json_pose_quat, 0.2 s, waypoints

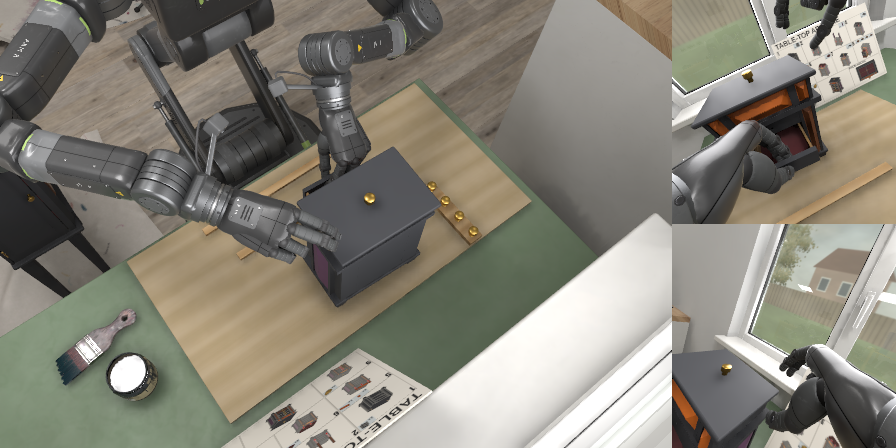R 619 -189 1088, 35 50 -79, 79 29 53, 60, tips 15 9 125, 24 84 125, 7 84 126, -10 40 66, -22 39 59. L 492 -68 945, 6 -30 -95, -100 5 -7, 2, tips 15 -39 124, 22 -55 126, 8 -56 125, -10 -41 57, -21 -38 54. Base. Camera 926 -383 1887, -34 26 -90, 59 80 1
{"right": {"position": [0.619, -0.189, 1.088], "rotation": [0.017, 0.501, 0.804, 0.321], "gripper": 0.060, "thumb": [0.015, 0.009, 0.125], "index": [0.024, 0.084, 0.125], "middle": [0.007, 0.084, 0.126], "ring": [-0.010, 0.040, 0.066], "little": [-0.022, 0.039, 0.059]}, "left": {"position": [0.492, -0.068, 0.945], "rotation": [0.084, 0.678, -0.718, 0.130], "gripper": 0.002, "thumb": [0.015, -0.039, 0.124], "index": [0.022, -0.055, 0.126], "middle": [0.008, -0.056, 0.125], "ring": [-0.010, -0.041, 0.057], "little": [-0.021, -0.038, 0.054]}, "base": [0.000, 0.000, 0.000]}

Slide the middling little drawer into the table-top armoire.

{"right": {"position": [0.619, -0.190, 1.088], "rotation": [0.018, 0.501, 0.803, 0.322], "thumb": [0.014, 0.009, 0.125], "index": [0.024, 0.085, 0.125], "little": [-0.021, 0.039, 0.059]}, "left": {"gripper": 0.000, "thumb": [0.016, -0.042, 0.123], "index": [0.022, -0.054, 0.125], "middle": [0.008, -0.054, 0.124], "little": [-0.020, -0.039, 0.054]}}
